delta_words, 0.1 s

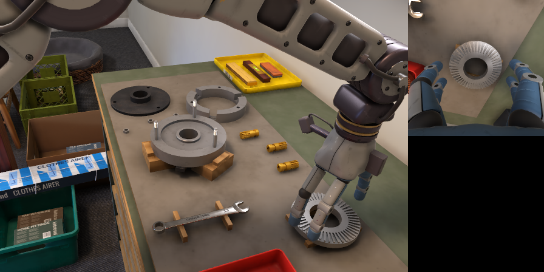R 230 424 430, -1 100 0, 75 1 66, 123, tips 18 -69 147, 18 70 147, -18 70 147, -18 -70 147. Base. Camera 483, 2 56 83, 100 -4 0

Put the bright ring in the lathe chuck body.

R left 1 down 11 near 1 close 1t500500500i500500500m500500500r500500500
